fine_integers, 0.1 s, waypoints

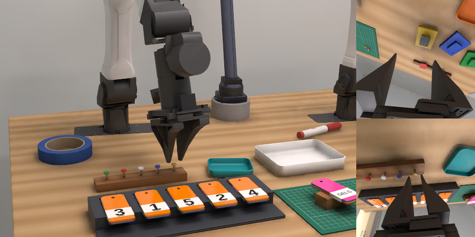R 364 -212 847, 26 9 -96, -27 96 1, 21. L 353 317 909, 29 -12 -95, -23 95 -19, 75. Camera 1256 -365 1212, -94 17 -31, 18 98 0
36367,-21201,84709,-3928,28373,726,2141,35338,31655,90949,-3703,28327,-2288,7500

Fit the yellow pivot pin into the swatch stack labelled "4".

36302,-21240,83764,-3784,28430,754,2141,35338,31655,90949,-3703,28327,-2288,7500
